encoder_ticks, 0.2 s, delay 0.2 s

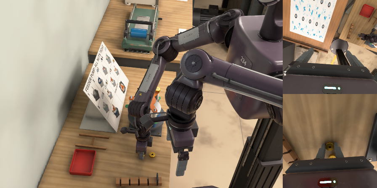R joints 57 23 -104 70 -54 -20 -30, 426 -116 15, -1 0 -100, -26 -97 1, 29. L joints 161 48 -142 112 -85 41 135, 415 299 541, 0 0 -100, 0 -100 0, 110. Torso joints 922. Base. Camera 611 836 1245, -13 -74 -66, -99 14 4
2691,2305,866,2841,1434,1824,1703,29,3885,2598,431,3325,1085,2510,3583,110,922,0,0,2048

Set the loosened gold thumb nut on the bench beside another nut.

2692,2305,866,2841,1434,1825,1702,45,3885,2598,431,3326,1084,2511,3584,110,922,0,0,2048
